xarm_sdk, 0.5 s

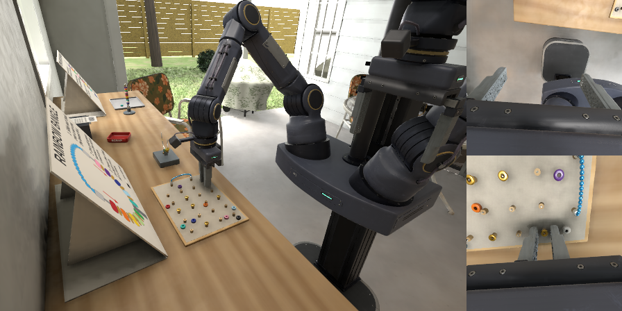R 470 -164 27, 0 0 -100, 0 -100 0, 18. L 341 244 305, 0 0 -100, 0 -100 0, 110. Base. Camera 765 431 466, -49 -74 -47, -85 53 5
right.set_servo_cartesian([469.9, -164.0, 27.1, -179.9, 0.2, -0.1])
right.set_gripper_position(139)
left.set_servo_cartesian([340.8, 243.6, 305.4, -180.0, 0.1, 0.0])
left.set_gripper_position(850)
base.move(0.0, 0.0, 0.0)

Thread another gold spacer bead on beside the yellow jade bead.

right.set_servo_cartesian([470.3, -164.2, 27.1, -180.0, 0.1, -0.1])
right.set_gripper_position(0)
left.set_servo_cartesian([340.8, 243.7, 305.4, -179.9, 0.0, 0.0])
base.move(-0.1, -0.1, 0.0)
